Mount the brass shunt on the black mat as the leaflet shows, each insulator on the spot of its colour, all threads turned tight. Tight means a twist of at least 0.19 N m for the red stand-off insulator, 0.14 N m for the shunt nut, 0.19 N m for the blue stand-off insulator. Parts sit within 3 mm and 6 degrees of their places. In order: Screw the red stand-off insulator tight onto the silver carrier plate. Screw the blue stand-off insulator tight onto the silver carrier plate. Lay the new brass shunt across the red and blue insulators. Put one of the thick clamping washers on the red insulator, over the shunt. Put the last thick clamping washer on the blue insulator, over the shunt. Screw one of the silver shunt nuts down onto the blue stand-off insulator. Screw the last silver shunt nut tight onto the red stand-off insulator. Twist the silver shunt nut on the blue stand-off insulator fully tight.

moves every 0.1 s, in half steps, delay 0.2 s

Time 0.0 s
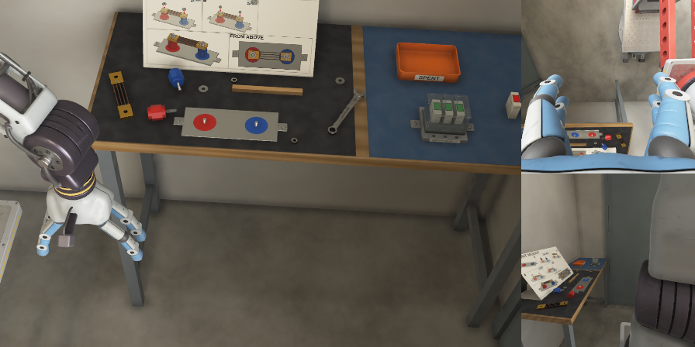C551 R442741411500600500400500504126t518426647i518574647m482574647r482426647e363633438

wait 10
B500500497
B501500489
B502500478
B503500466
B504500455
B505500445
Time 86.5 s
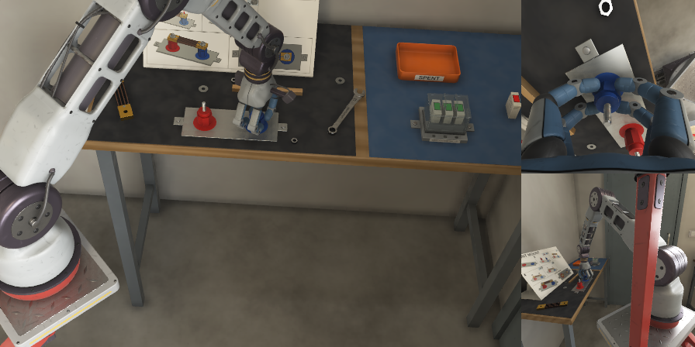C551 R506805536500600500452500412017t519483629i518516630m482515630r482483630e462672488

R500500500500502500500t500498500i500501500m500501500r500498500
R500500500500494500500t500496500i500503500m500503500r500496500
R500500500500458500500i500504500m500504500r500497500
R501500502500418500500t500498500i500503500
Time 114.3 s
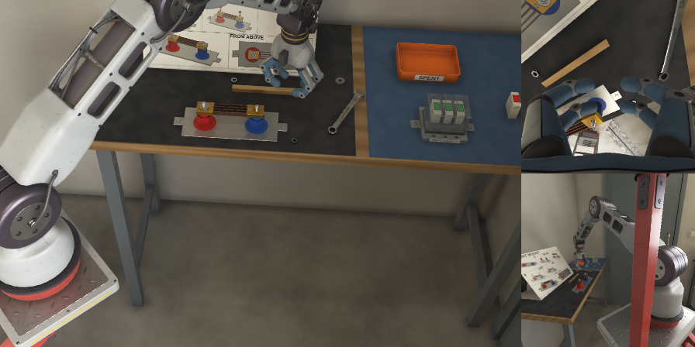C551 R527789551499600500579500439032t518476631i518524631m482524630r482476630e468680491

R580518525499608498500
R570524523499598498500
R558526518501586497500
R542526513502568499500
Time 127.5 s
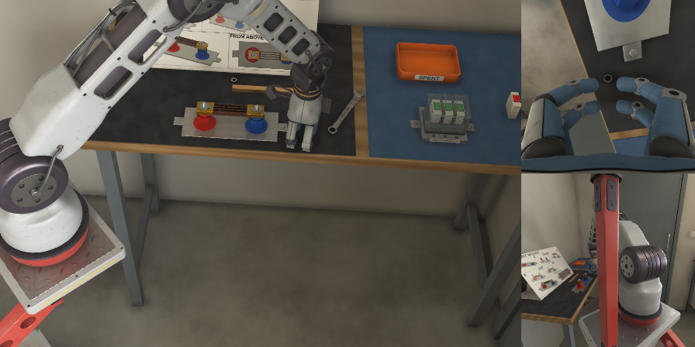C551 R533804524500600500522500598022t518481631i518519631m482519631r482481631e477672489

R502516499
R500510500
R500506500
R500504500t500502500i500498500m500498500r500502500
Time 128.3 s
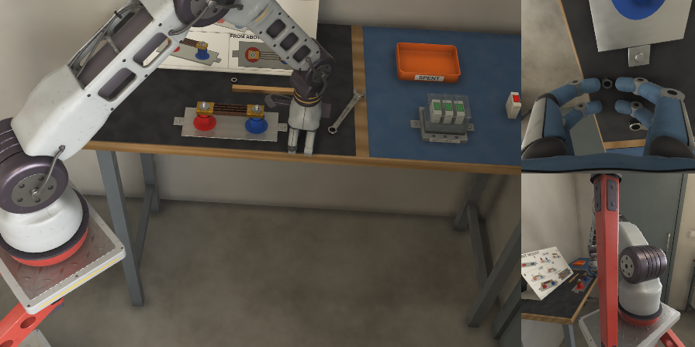C551 R533809524500600500517500599016t518484631i518516631m482516631r482484631e479676490

Ri500495500m500495500r500505500
Rt500498500i500500499m500495500r500505500
Ri500500499m500495500r500505500
Rm500495500r500505500
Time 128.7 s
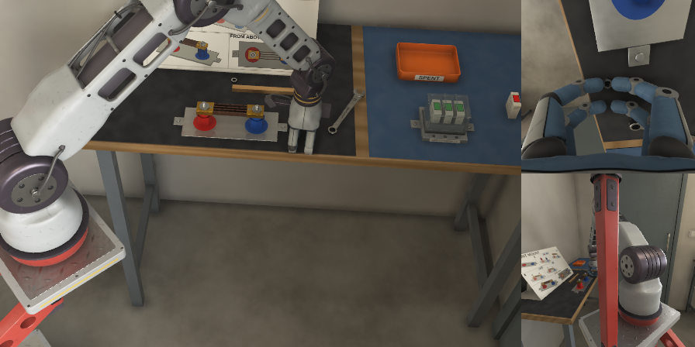C551 R533809524500600500517500599009t518487631i518512631m482510631r482490631e479676490

Rt500503499i500497499m500498499r500501499
Rt500506498i500493498m500496497r500504497
Ri500493497m500496496
Rm500496497
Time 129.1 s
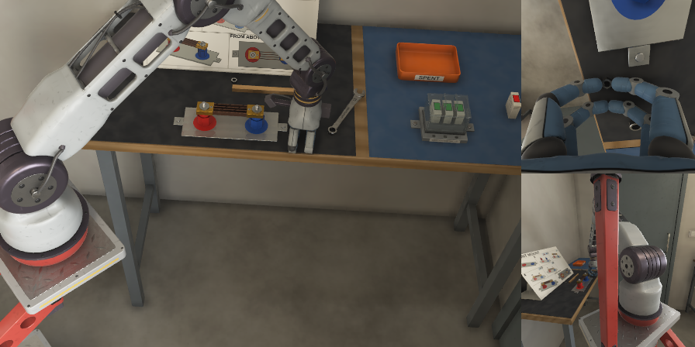C551 R533809524500600500517500599010t518486631i518512630m482507631r482493631e479676490

Ri500494497r500504498
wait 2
R500498500
R500494500
R500486500
R498480501500494500500
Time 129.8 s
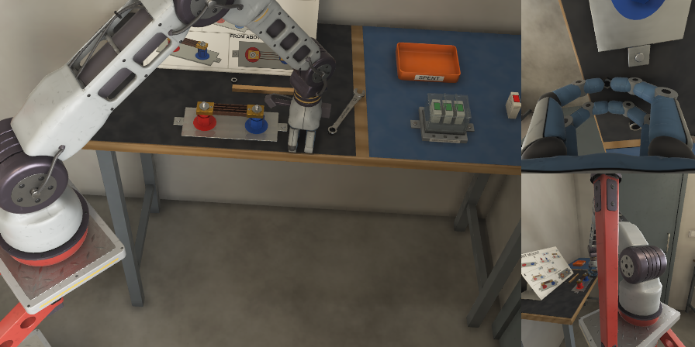C551 R533809524500600500517500599008t518487630i518511630m482506630r482494630e479675490

R493464504500458500500
R484450508500420500500
R473446513500400500500
R462452519500396500500
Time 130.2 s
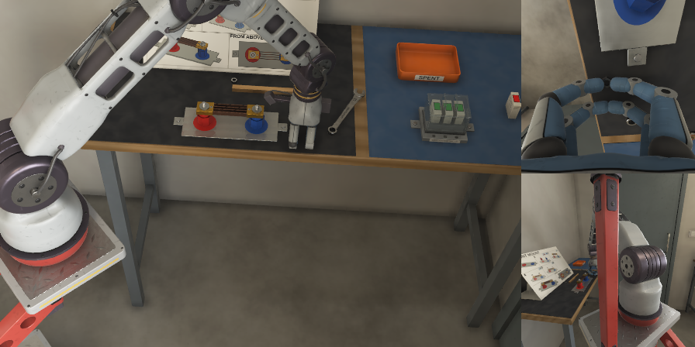C551 R533806524500600500513500599007t518487631i518511630m482506630r482494630e477673490

R456460524500396500500
R451464527498396501500
R449472528498396501500
R447476529499394503500
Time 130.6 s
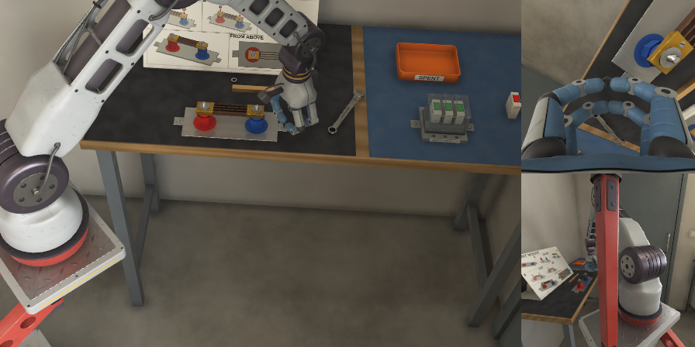C551 R525794528500600500438500579007t518487631i518511630m482506630r482494630e470665489

R445482529501394502500
R445486529500398500500
R448490526500406500500
R455498522500418500500
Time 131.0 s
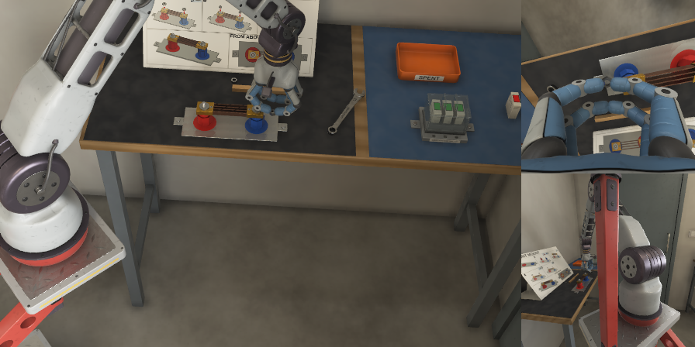C551 R516789533500600500403500524007t518487631i518511630m482506630r482494630e462660491

R466504517501436502500
R477510512501452502500
R489510505500474500500
R496504502500490500500
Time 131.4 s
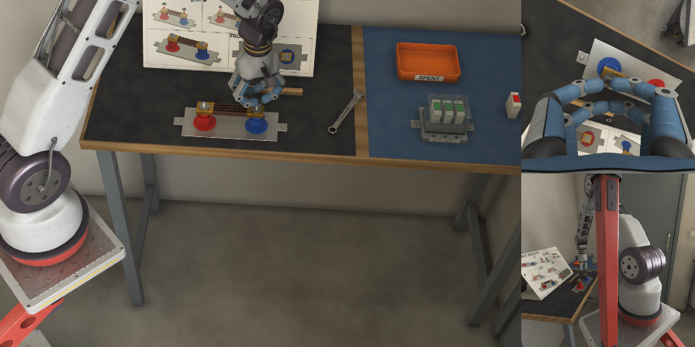C551 R505788539500600500409500458007t518487631i518511630m482506630r482494630e457658493

hold
hold
hold
hold
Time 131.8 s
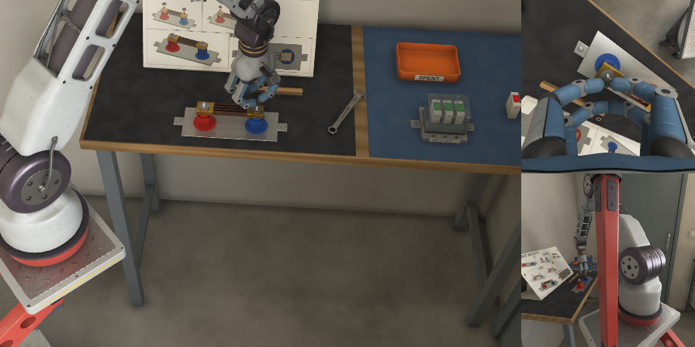C551 R504789540500600500415500447007t518487631i518511630m482506630r482494630e457658494

hold
R500504500
R500506500
R500506500
R500506500
R500508500
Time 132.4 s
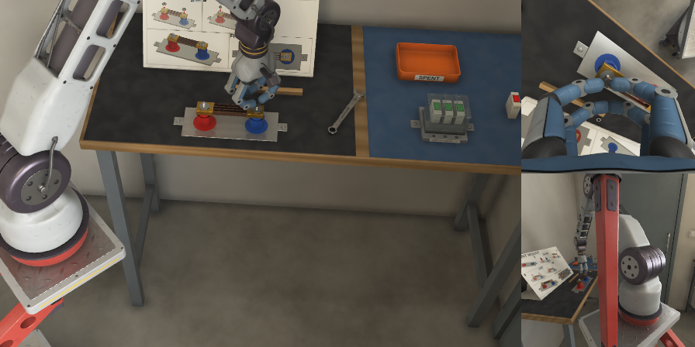C551 R504790540500600500415500447007t518487631i518511630m482506630r482494630e457658494

R500508500
R500510500
R500512500
R500512500
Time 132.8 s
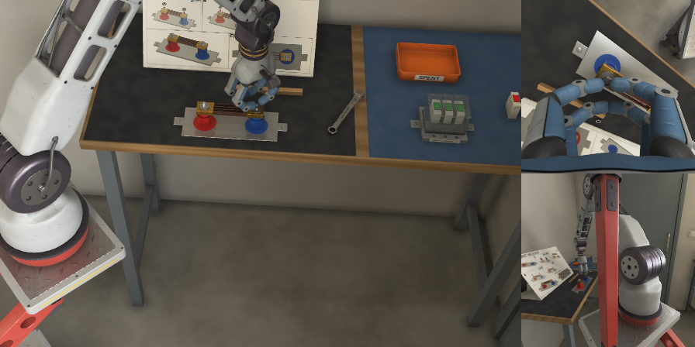C551 R504792540500600500415500447007t518487631i518511630m482506630r482494630e458659495

hold
R500508500
hold
hold
R505506502500544500500
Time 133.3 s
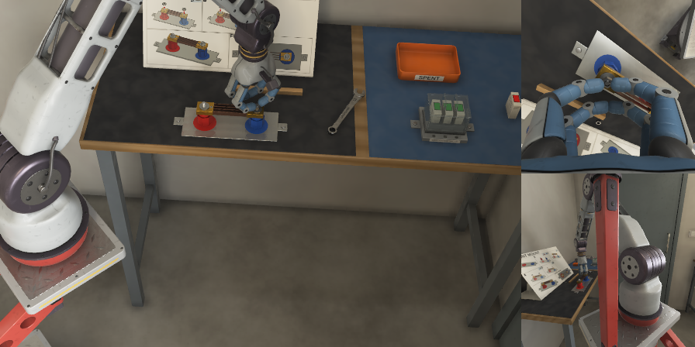C551 R504793540500600500415500447008t518488630i518511630m482506630r482494630e458660495

R512504505500586500500
R515504504500608500500
R516504501500610500500
R517504498500612500500i500495498
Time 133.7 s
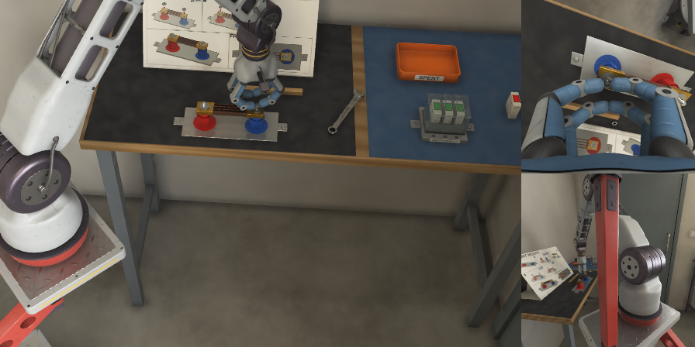C551 R505793540500600500402500482008t518488630i518511630m482506630r482494630e458660495

R515504495502612499500m500497499r500503499
R513504491502610499500
R512504487500610500500i500495499
R509504487501612502500
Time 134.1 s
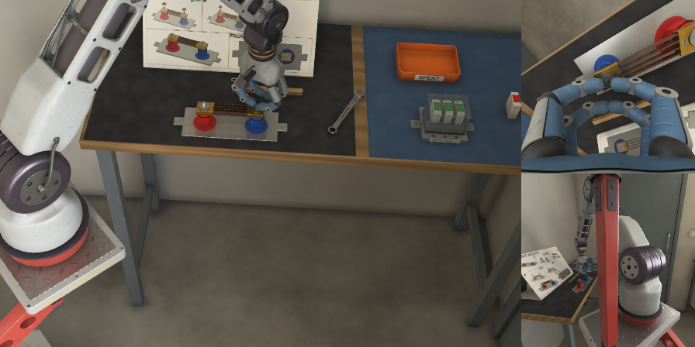C551 R509793540500600500413501549007t518487630i518511630m482506630r482494630e460661495

R506504486500612500500t500502500i500496499m500498499r500502499
R503504483500612500500
R500506482500612500500i500497499
R497506481502612499500m500499499r500501499
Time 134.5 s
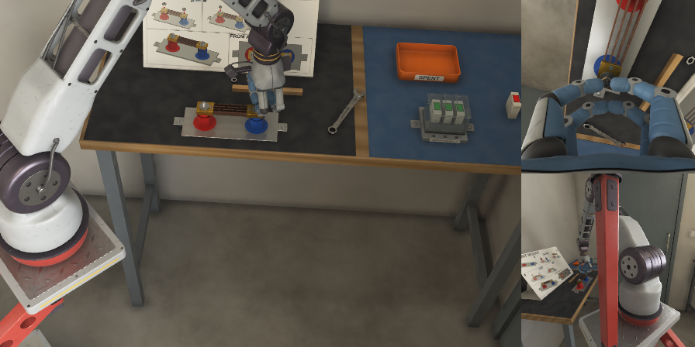C551 R511793537500600500472500596007t518487630i518511630m482506630r482494630e462662494

R494504483500610500500i500498499
R490504485500610500500i500497499
R487506488500612500500m500498499r500502499
R486504489499612498500
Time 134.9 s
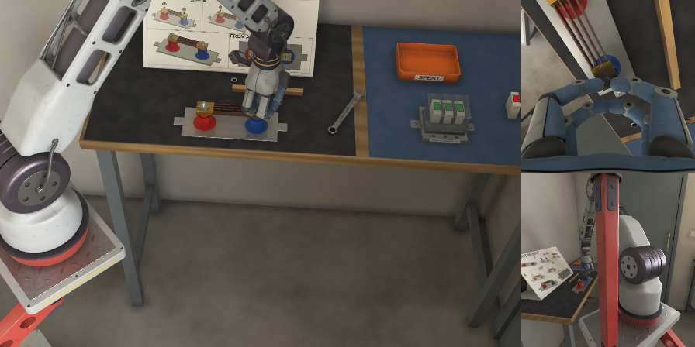C551 R510793534499600500556500583007t518487630i518511630m482507630r482493630e462660492

R483504493499612498500i500496499
R482504495500610500500i500496498m500497499r500503499
R482504500500610500500
R483504502498612501500
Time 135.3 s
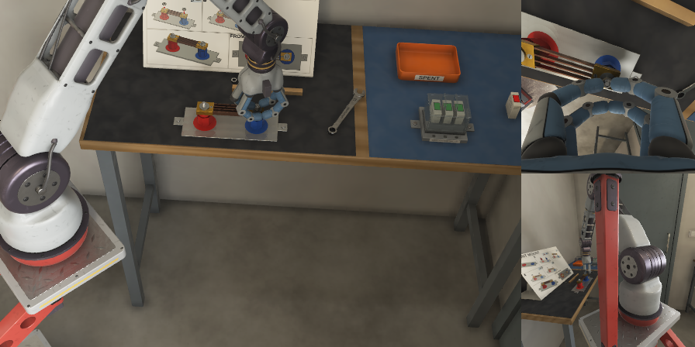C551 R508793532500600501598500519008t518487630i518511630m482507630r482493630e460659491

R483504506498612501500i500496499m500498499r500502499
R484504508500610500500
R486504512500610500500i500496499
R488504513500612500500m500499499r500501499
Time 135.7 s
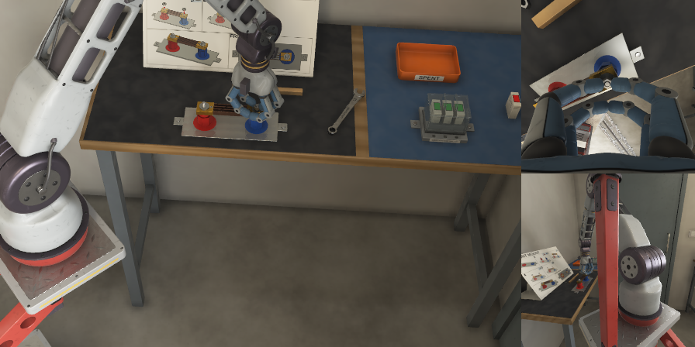C551 R504793532500600500583500445008t518488630i518511630m482507630r482494630e459658491

R492504515500612500500t500501500i500497499
R495504516500610500500
R497504517498610501500r500501500
R500504518498612501500
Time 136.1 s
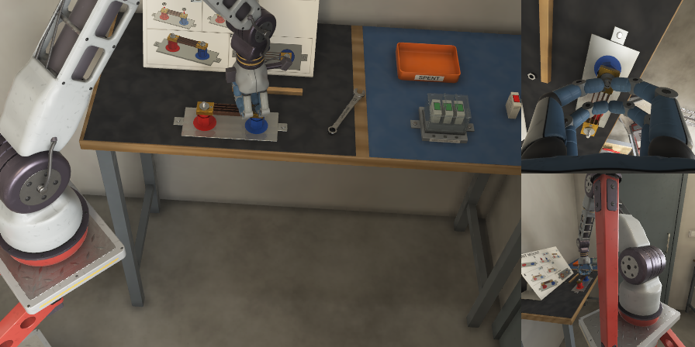C551 R502793535501600501520500402008t518488630i518512630m482507630r482493630e457658492

R504506516500604500500
R503506510500568500500t500501500i500499500m500499500r500501500
R503504505501530502500t500499500i500500501m500501500r500500499
R501504502501510502500i500501500r500499499
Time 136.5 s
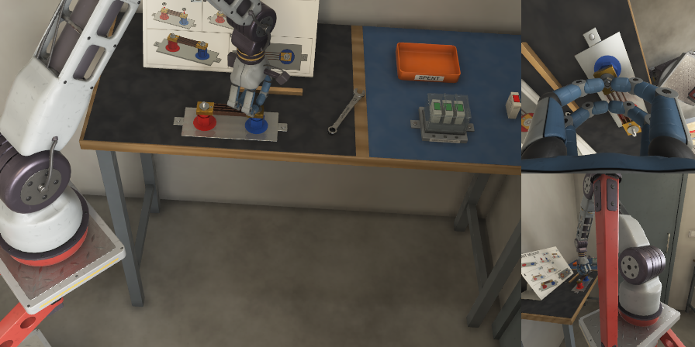C551 R503793538501600500449500414008t518488630i518512630m482507630r482493630e457659494

R500504500500496500500t500498500i500501500
R496504496500456500500t500498500i500502500m500502500r500498500
R494502487500414500500t500496500i500504500m500504500r500497500
R496500484500392500500t500495500i500506500m500508500r500492500
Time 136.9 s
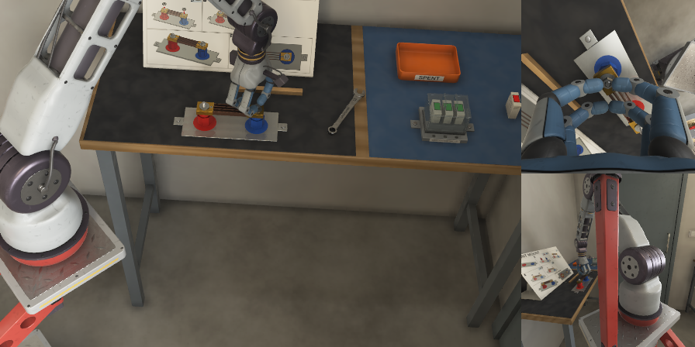C551 R503793538500600500447500415011t518486630i518513630m482508630r482492630e458659495

R500500482500388500500t500497500m500508500r500492500
R503500483500386500500t500499500i500502500
R507500483500386500500t500501500i500499500r500497501
R511500486498386501500
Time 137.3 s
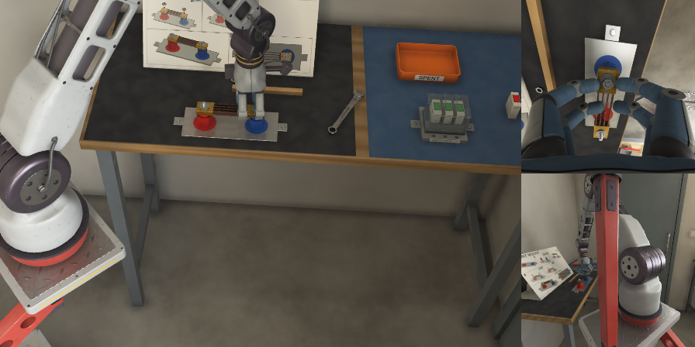C551 R502793535500600500519500402020t518482630i518518630m482515630r482485630e457658493

R513500489498386501500
R513500491500386500500
R515500495500388500500
R516500496500388500500
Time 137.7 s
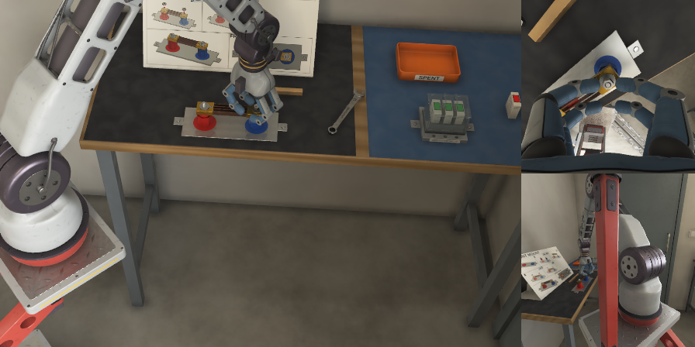C551 R504793532500600500585500447018t518483630i518517630m482517630r482483631e458658492

R518500500498386501500
R517500503498386501500
R515500508500386500500
R514500511500386500500
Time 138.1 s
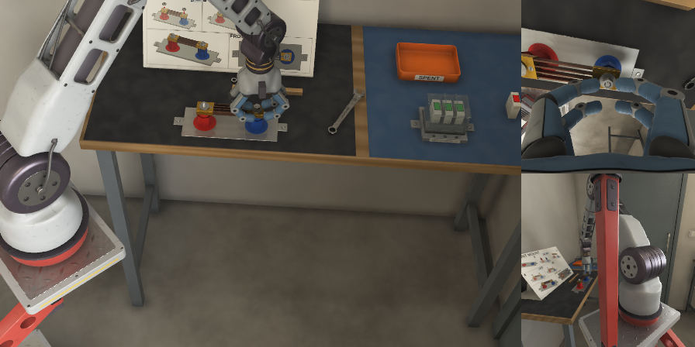C551 R508793532500600500597500524018t518483630i518517630m482517630r482483631e460659491

R511500513500386500500
R508502516500386500500
R504500516500386500500
R502500517498386501500
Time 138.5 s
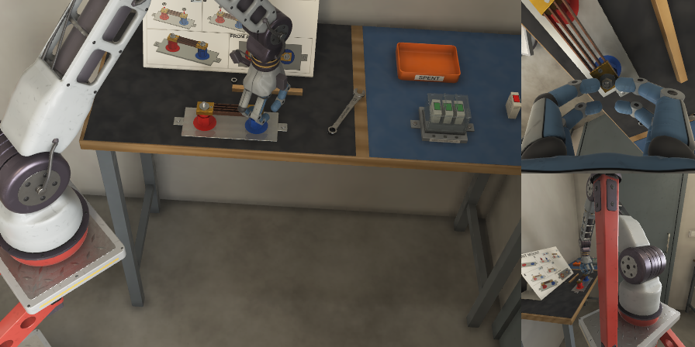C551 R510793534500600500549500587018t518483630i518517630m482517630r482483631e462660492

R499498516500386500500
R497500517500388500500
R492500515500388500500
R489502514498386501500
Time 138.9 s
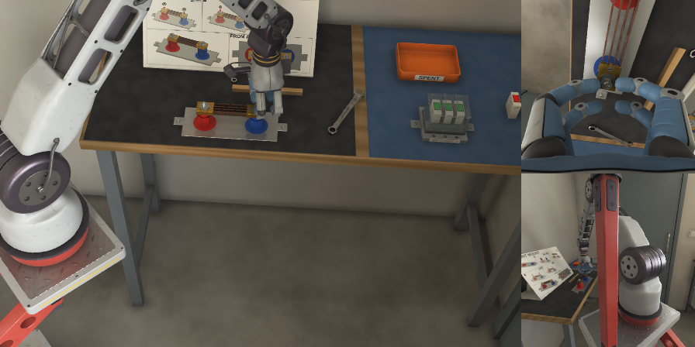C551 R511793537500600500471500596018t518483630i518517630m482517630r482483631e462662494

R487500509500386500500t500502500i500499500m500499500r500502500
R486500507500386500500t500505500i500496500m500495500r500505500
R484500504500394500500
R490500503500432500500t500504500i500496500m500495500r500505500
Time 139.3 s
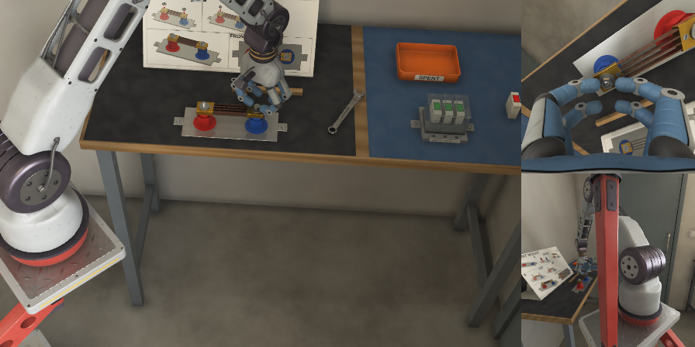C551 R508793540500600500411500545017t518484630i518517630m482517630r482484631e461662495

R496500500500472500500t500498500i500496500m500496500
Rt500503497i500494497m500494496r500507496
Rt500510493i500484490m500485490r500516489
R503500501500508500500t500517489i500477483m500478483r500523482
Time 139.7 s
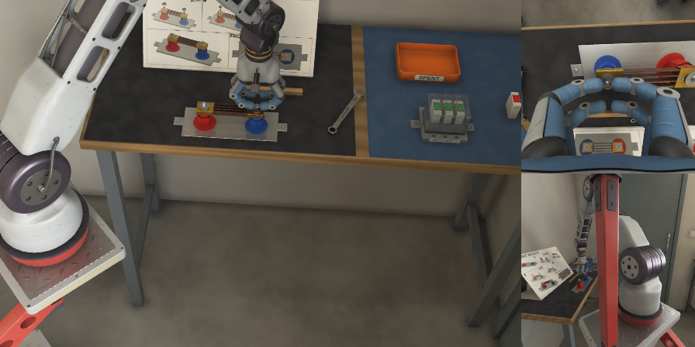C551 R507793540500600500400500506010t518486631i518512630m482511630r482489631e460661496

R507500501500546500500t501515491i500479485m500483488r500517488
R513500498500586500500t501516491i500478485m500483490r500517489
R515500495500608500500t501514492i500479486m500485491r500515490
R515500490500614500500t500513493i500481488m500487493r500513492
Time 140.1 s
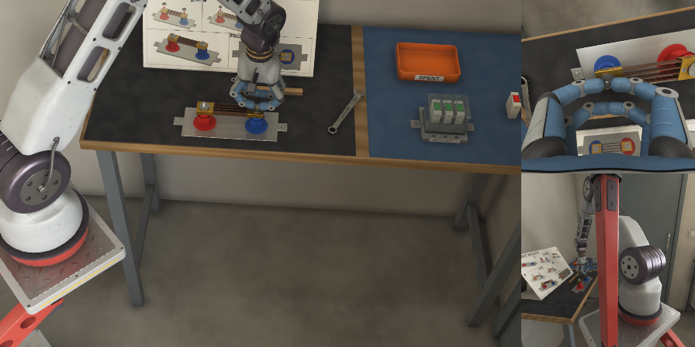C551 R507793540500600500402500518008t518488629i518511630m482506626r482495627e460661496

R512502487500614500500t499510494i500484490m500490494r500511494
R509502487500614500500t499508495i500487492m500492496r500508495
R506502486500612500500t500507496i500489493m500495497r500506497
R503502483500612500500t500505497i500491495m500496499r500504498
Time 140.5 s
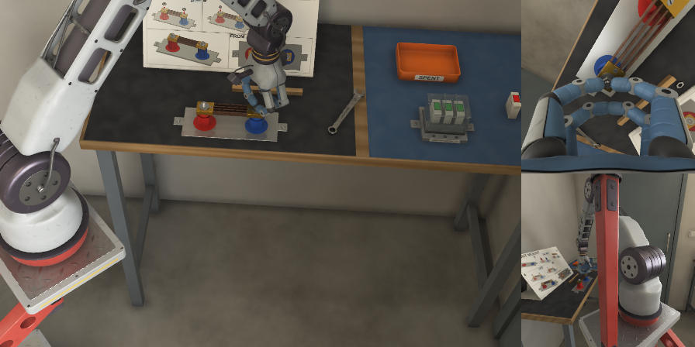C551 R510793538500600500452500587007t518488630i518511630m482506627r482495628e462662495

R498502483500614500500i500492496m500498499r500503499
R495502485500614500500t500504498i500493496m500498499r500502499
R493502486499614498500
R489502487499612498500m500498499
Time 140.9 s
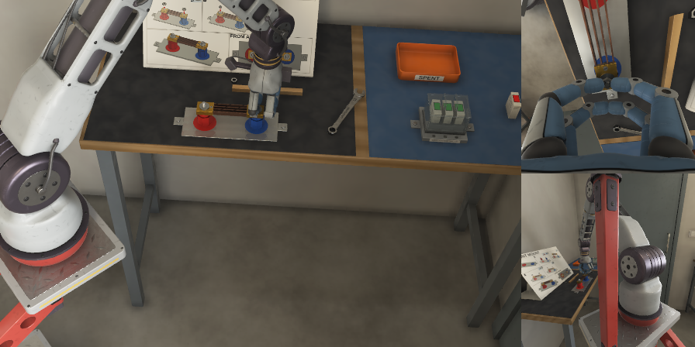C551 R511793535499600500530500596008t518488630i518511630m482506628r482494628e462661493

R487502488500612500500
R485502492500614500500
R482502495500614500500
R481502498499614498500
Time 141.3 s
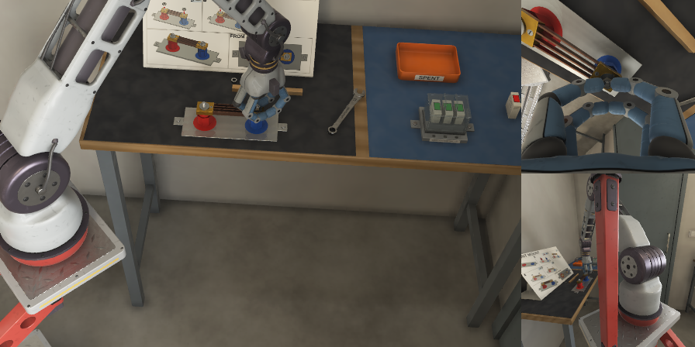C551 R509793532500600500584500554008t518488630i518511630m482507628r482494629e461660491

R483502502499612498500
R482502504500612500500
R484502508500612500500
R486502512500614500500
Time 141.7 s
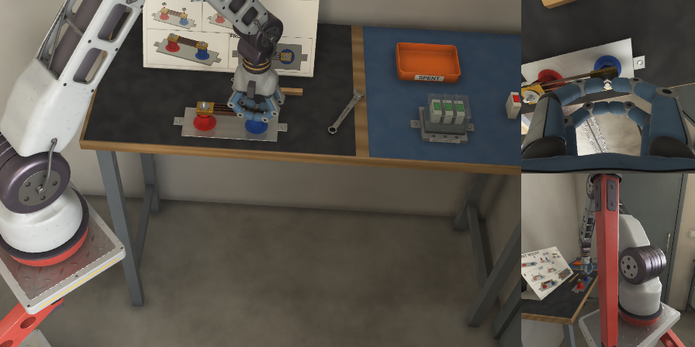C551 R506793532500600500597500476008t518488630i518512630m482507628r482494629e459658491

R489502514500614500500
R492502515500612500500
R495502516500612500500
R498502519500614500500
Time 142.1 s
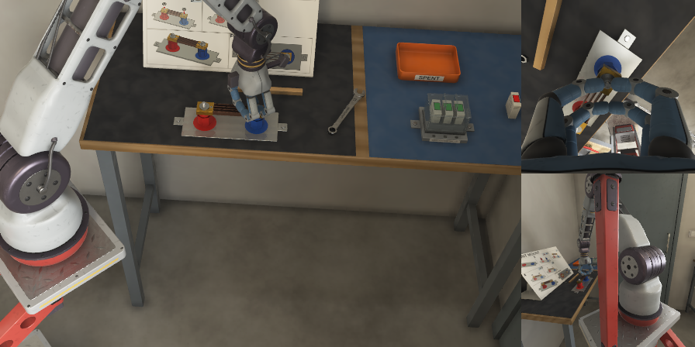C551 R503793534500600500541500409008t518488630i518512630m482507628r482494629e458658492

R502502517500614500500
R504502516500606500500t500503499i501494497
R504502512500570500500t500501500i500498499m500499500r500501500
R503502505500530500500t500499500i500501500m500501500r500499500
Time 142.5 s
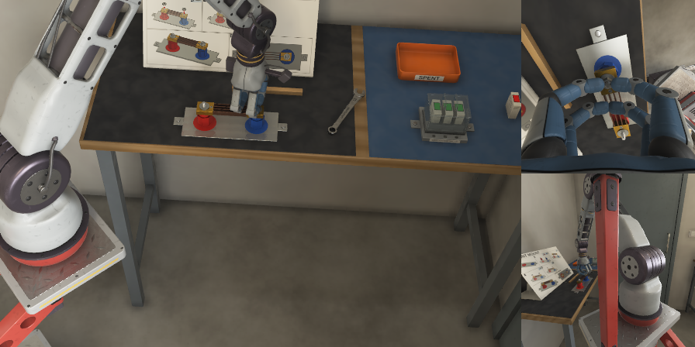C551 R502794537500600500472500404008t518488630i518512630m482507628r482494629e458659494

R501500502500508500500
R500500500500494500500t500499500i500501500m500501500r500499500
R497500495500456500500t500499500i500501500m500501500r500499500
R496502487500414500500t500496500i500503500m500503500r500497500
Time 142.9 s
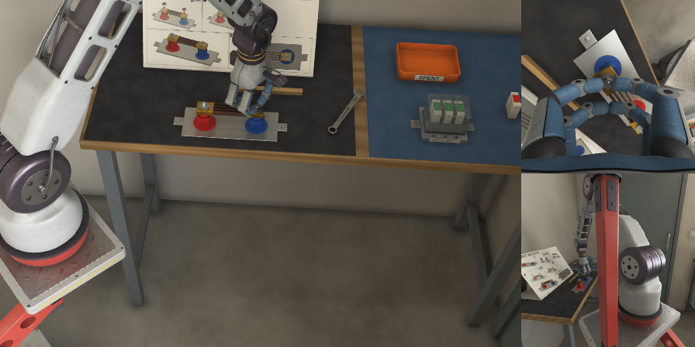C551 R503794538500600500443500418010t518487630i518513630m482508628r482493629e458659495

R496500484500392500500t500495500i500506500m500507500r500493500
R500500482500386500500m500507501r500492501
R503500483500386500500t500499500i500502500r500493501
R507500483500386500500i500499500m500503501r500496501
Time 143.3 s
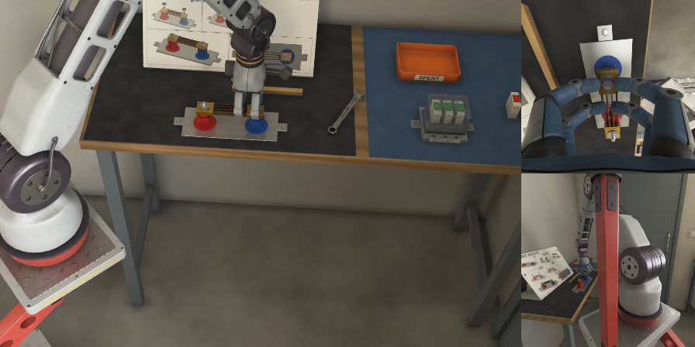C551 R502794536500600500499500400018t518483630i518517630m482512629r482489629e458659494

R509500487500386500500m500502501
R513500489498386501500r500499501
R513500491498386501500m500501501
R517500494500386500500
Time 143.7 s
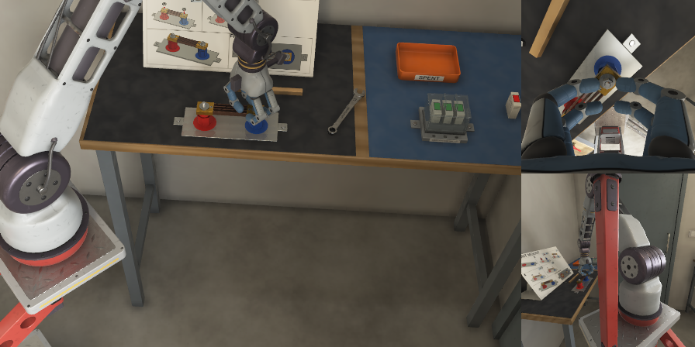C551 R503794533500600500572500431019t518482630i518517630m482516630r482484630e458658492

R516500496500388500500
R518500500500388500500
R515500504500386500500
R515500508500386500500
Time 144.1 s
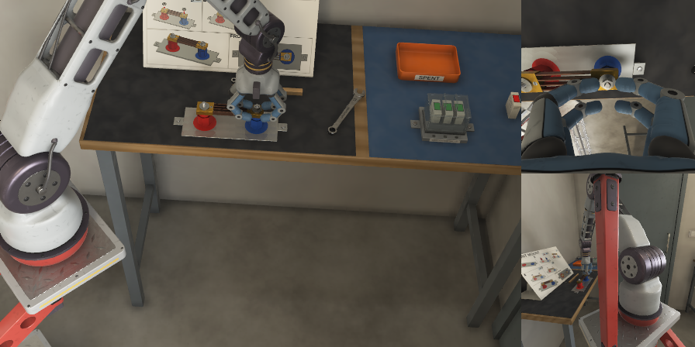C551 R507794532500600500600500504019t518482630i518517630m482517630r482483631e460659491

R514500511500386500500
R513500512500386500500
R509500513498386501500
R504500518498386501500
